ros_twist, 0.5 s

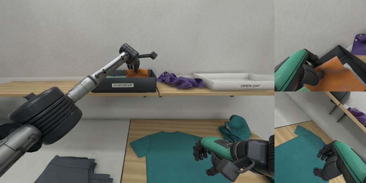R 448 -163 985, 15 6 -99, 92 36 16, 30, tips 15 24 125, 21 69 125, 4 69 126, -13 70 121, -28 72 109. L 814 111 1236, 57 5 -82, -82 -6 -57, 5, tips 15 -41 122, 22 -62 126, 4 -61 126, -13 -54 122, -28 -56 109. Base. Head 8 12. Camera 152 13 1337, 93 14 -33, 14 -99 -2

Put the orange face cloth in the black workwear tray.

right_twist: {linear: {x: 0.000, y: 0.000, z: 0.000}, angular: {x: 0.00, y: 0.00, z: 0.00}}
right_gripper: {position: 0.030}
right_thumb: {thumb_x: 0.000, thumb_y: 0.000, thumb_z: 0.000}
right_index: {index_x: 0.000, index_y: 0.000, index_z: 0.000}
right_middle: {middle_x: 0.000, middle_y: 0.000, middle_z: 0.000}
right_ring: {ring_x: 0.000, ring_y: 0.000, ring_z: 0.000}
right_little: {little_x: 0.000, little_y: 0.000, little_z: 0.000}
left_twist: {linear: {x: 0.026, y: -0.002, z: -0.034}, angular: {x: 0.01, y: -0.09, z: -0.02}}
left_gripper: {position: 0.000}
left_thumb: {thumb_x: 0.000, thumb_y: 0.000, thumb_z: 0.000}
left_index: {index_x: 0.000, index_y: 0.000, index_z: 0.000}
left_middle: {middle_x: 0.000, middle_y: 0.000, middle_z: 0.000}
left_ring: {ring_x: 0.000, ring_y: 0.000, ring_z: 0.000}
left_little: {little_x: 0.000, little_y: 0.000, little_z: 0.000}
cmd_vel: {linear: {x: 0.000, y: 0.000}, angular: {z: 0.000}}
head: {pan: 0.00, tilt: 0.00}
